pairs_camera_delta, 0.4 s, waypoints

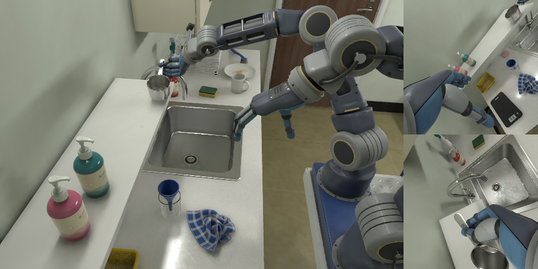R -142 -244 1103, -98 7 19, 20 45 87, 0, tips 13 34 104, 17 44 105, 3 42 105, -11 41 102. L 122 -5 599, 0 77 64, 99 8 -11, 81, tips 13 10 103, 18 -89 104, 3 -89 105, -11 -90 102. Camera 966, 0 -77 -64

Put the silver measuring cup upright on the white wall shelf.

R: position x=-48 y=+23 z=+29 rotation rx=-6.9 ry=-2.1 rz=+4.5 thumb thumb_x=+3 thumb_y=+32 thumb_z=-20 index index_x=-2 index_y=-25 index_z=-15 middle middle_x=+2 middle_y=-13 middle_z=-8 ring ring_x=+1 ring_y=-2 ring_z=-2 | L: position x=+0 y=+0 z=+0
